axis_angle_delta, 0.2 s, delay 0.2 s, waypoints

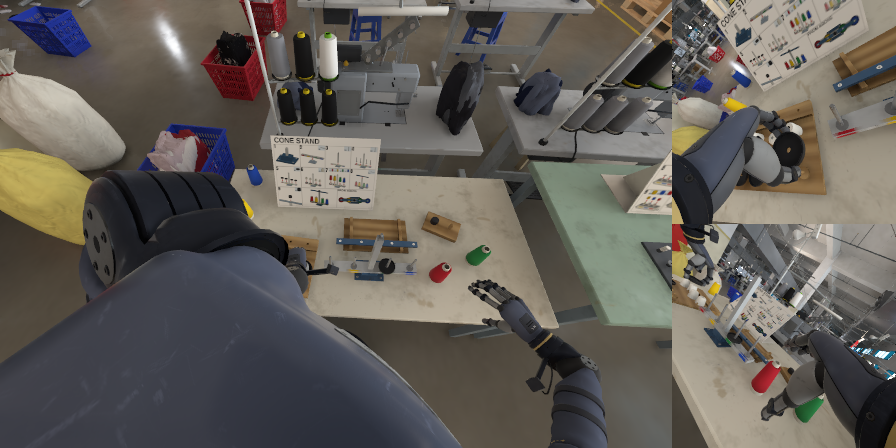R 493 -154 167, 12 59 -80, 20 77 60, 96, tips 15 -12 123, 21 106 124, 4 106 125, -13 107 122, -28 104 102. L 218 315 124, 0 0 -100, -55 -83 0, 54, tips 15 -10 124, 24 -78 125, 6 -79 125, -9 -40 58, -21 -39 53. Base. Head 44 60. Camera 98 46 889, 36 35 -87, 70 -72 0

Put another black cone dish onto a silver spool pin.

right position: 0.0 0.0 0.1
left position: 7.7 -5.1 4.0; rotation: -0.01 0.01 -1.00 14.5; gripper: 3.9; thumb: 0.1 -1.2 -0.1; index: -0.1 0.6 -0.1; middle: 0.0 0.7 -0.2; ring: -0.1 -0.2 -0.2; little: 0.0 -0.1 -0.2
base: 0.0 0.0 0.0
head: -0.1 -0.1
